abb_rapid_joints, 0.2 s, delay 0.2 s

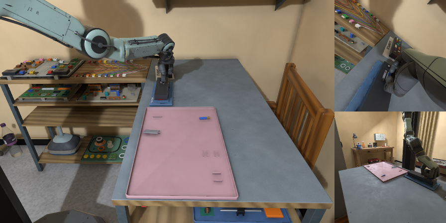R joints -31 45 38 29 -58 -52, 650 465 854, 0 1 -100, 28 96 1, 4, tips 23 39 129, 24 72 131, 8 53 89, -13 48 79. Torso joints 702. Camera 433 -659 1359, 17 84 -52, 98 -22 -3
MoveAbsJ [-31.3,45.3,38.3,29.5,-57.7,-52.4], vmax, fine, tool0;
g_MoveTo 3.9;
Set_thumb [22.5,39.5,129.4];
Set_index [24.3,72.4,130.8];
Set_middle [8.0,52.5,89.4];
Set_ring [-13.4,48.1,79.3];
Set_torso [701.9];

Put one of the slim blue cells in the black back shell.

MoveAbsJ [-31.4,45.1,38.5,29.4,-57.1,-52.7], vmax, fine, tool0;
g_MoveTo 2.8;
Set_thumb [22.5,40.9,129.1];
Set_index [24.4,70.3,130.7];
Set_middle [8.0,52.5,90.4];
Set_ring [-13.4,48.1,80.3];
